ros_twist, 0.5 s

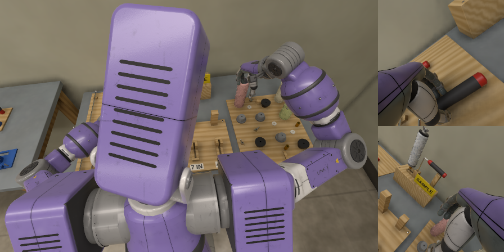R 465 -301 324, 0 0 -100, 98 22 0, 59, tips 15 10 124, 24 83 126, 6 85 125, -10 40 66. L 567 225 25, 0 0 -100, -100 -1 0, 30, tips 15 -24 124, 24 -68 125, 6 -70 125, -10 -40 67. Base. Camera -21 -78 861, 55 -1 -84, -10 -99 -6

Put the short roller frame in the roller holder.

right_twist: {linear: {x: 0.000, y: 0.000, z: 0.000}, angular: {x: 0.00, y: 0.00, z: 0.00}}
right_gripper: {position: 0.056}
right_thumb: {thumb_x: 0.000, thumb_y: 0.001, thumb_z: 0.000}
right_index: {index_x: 0.000, index_y: 0.000, index_z: 0.000}
right_middle: {middle_x: 0.000, middle_y: 0.000, middle_z: 0.000}
right_ring: {ring_x: 0.000, ring_y: 0.000, ring_z: 0.000}
left_twist: {linear: {x: 0.000, y: 0.000, z: 0.000}, angular: {x: 0.00, y: 0.00, z: 0.00}}
left_gripper: {position: 0.023}
left_thumb: {thumb_x: 0.000, thumb_y: 0.000, thumb_z: 0.000}
left_index: {index_x: 0.000, index_y: -0.001, index_z: 0.000}
left_middle: {middle_x: 0.000, middle_y: 0.012, middle_z: 0.000}
left_ring: {ring_x: 0.000, ring_y: 0.000, ring_z: 0.000}
cmd_vel: {linear: {x: 0.000, y: 0.000}, angular: {z: 0.000}}
